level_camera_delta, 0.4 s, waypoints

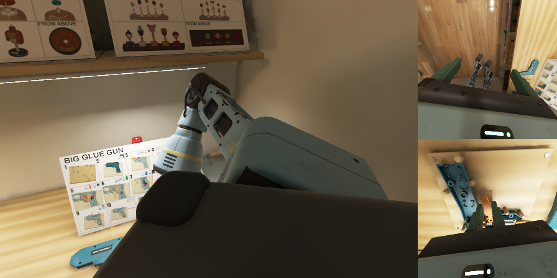R -113 614 302, 0 100 1, -85 0 -52, 19. L -476 230 -186, 0 100 1, -8 -1 100, 110. Base. Head -70 33. Camera 661, 0 55 83, 100 0 0

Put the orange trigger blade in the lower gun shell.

R500509501500500500494 L500501500 E500500
